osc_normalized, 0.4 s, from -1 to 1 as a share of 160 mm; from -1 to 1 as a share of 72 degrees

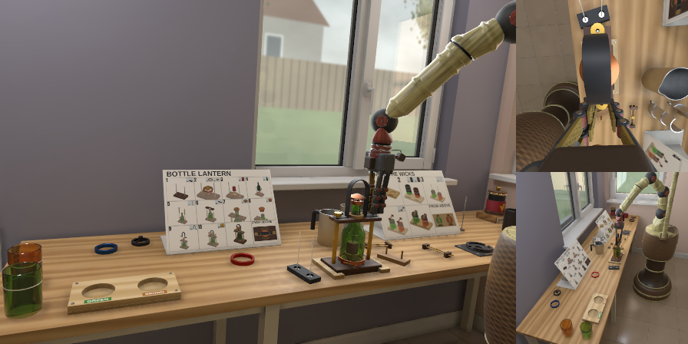R 418 342 205, 1 0 -100, 100 2 1, 23. Base. Camera -541 1095 486, 93 -33 -16, -33 -94 6

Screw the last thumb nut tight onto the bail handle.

[0.004, -0.002, 0.001, -0.003, 0.002, -0.003, 0.43, 0.000, 0.000, 0.000]
